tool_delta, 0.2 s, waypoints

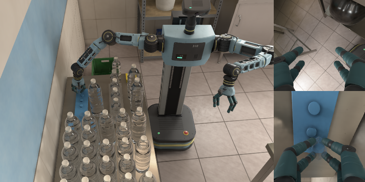R -413 1328 1275, -12 99 7, -96 -10 -28, 11, tips 19 -14 130, 19 13 130, -19 12 130, -19 -15 130. L 508 1078 910, -6 91 -41, -67 27 69, 71, tips 19 43 131, 19 -44 131, -19 -44 131, -19 44 131. Base. Camera 1371, 1 72 69, 100 -1 0

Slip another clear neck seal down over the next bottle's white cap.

R498503461500500499489t499509496i500486494m500485493r500515493 L499500500500500500499t500500500i500500500m500500500r500500500 B500500500
